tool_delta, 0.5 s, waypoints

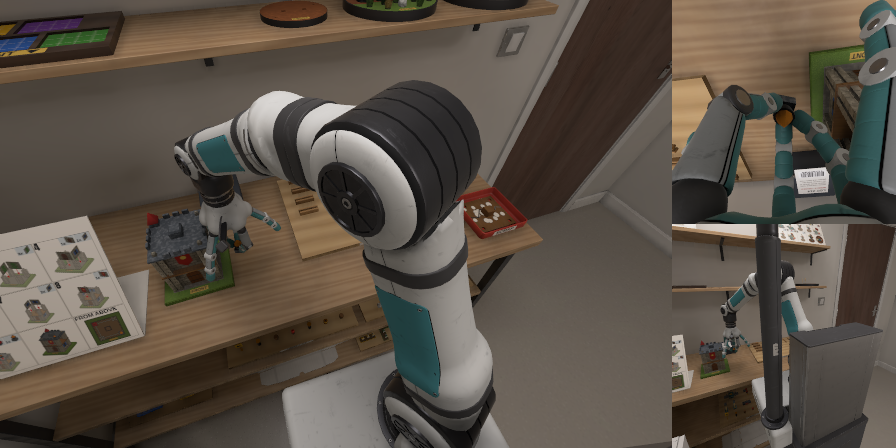R -228 572 431, 0 100 0, -74 0 67, 14, tips 0 -16 146, 93 -30 144, 9 12 147, -9 12 146, -93 -30 144. Base. Head -18 49. Camera 717, 0 76 65, 100 0 0

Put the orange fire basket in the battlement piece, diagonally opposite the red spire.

R550547446501500468486t500508496i497501502m496494497r504495497l503501501 B501501500 E501500
